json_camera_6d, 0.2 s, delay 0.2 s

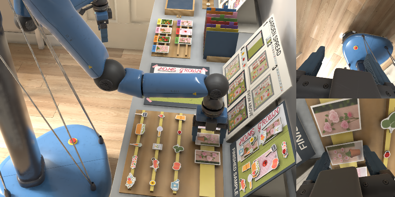R 199 130 1245, 0 75 67, -99 -8 9, 79. L -205 -296 1695, 0 74 67, 23 65 -72, 94. Base. Camera 953, 0 -74 -67
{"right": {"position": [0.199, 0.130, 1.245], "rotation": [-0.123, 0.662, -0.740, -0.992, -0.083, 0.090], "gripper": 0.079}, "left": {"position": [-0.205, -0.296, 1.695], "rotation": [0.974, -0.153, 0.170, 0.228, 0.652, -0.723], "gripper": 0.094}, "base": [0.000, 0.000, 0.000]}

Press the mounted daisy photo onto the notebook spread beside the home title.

{"right": {"position": [0.186, 0.089, 1.256], "rotation": [-0.123, 0.662, -0.740, -0.992, -0.083, 0.090], "gripper": 0.071}, "left": {"position": [-0.205, -0.296, 1.695], "rotation": [0.974, -0.153, 0.170, 0.228, 0.652, -0.723], "gripper": 0.094}, "base": [0.000, 0.000, 0.000]}
